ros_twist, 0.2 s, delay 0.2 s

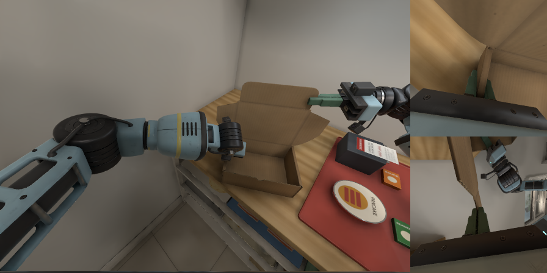R 550 -301 271, 24 96 -13, -97 23 -6, 2. L 557 -87 23, 46 -11 -88, -23 -97 0, 9. Base. Head 0 45. Camera 180 0 494, 71 0 -71, 0 -100 0

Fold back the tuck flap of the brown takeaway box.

right_twist: {linear: {x: -0.023, y: 0.004, z: -0.033}, angular: {x: -0.35, y: -1.62, z: -0.01}}
right_gripper: {position: 0.000}
left_twist: {linear: {x: 0.000, y: 0.000, z: 0.000}, angular: {x: 0.00, y: 0.00, z: 0.00}}
left_gripper: {position: 0.004}
cmd_vel: {linear: {x: 0.000, y: 0.000}, angular: {z: 0.00}}
head: {pan: 0.00, tilt: 0.00}
